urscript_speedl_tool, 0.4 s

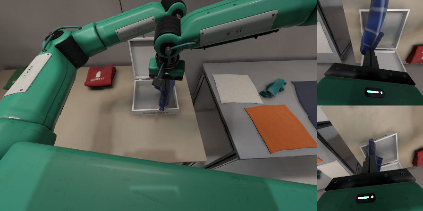R 27 360 344, 1 99 16, -99 -1 13, 2. L 50 361 514, 1 99 12, -99 0 13, 2. Base. Head 8 55. Camera 1473, 0 82 57, 100 0 0

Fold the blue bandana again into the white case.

speedl(in_tool([0.000, 0.000, 0.000, 0.00, 0.00, 0.00]), a=5) # right
rq_move(255) # right
speedl(in_tool([0.000, 0.000, 0.000, 0.00, 0.00, 0.00]), a=5) # left
rq_move(252) # left
set_base([0.000, 0.000, 0.000])
set_head([0.00, 0.00])
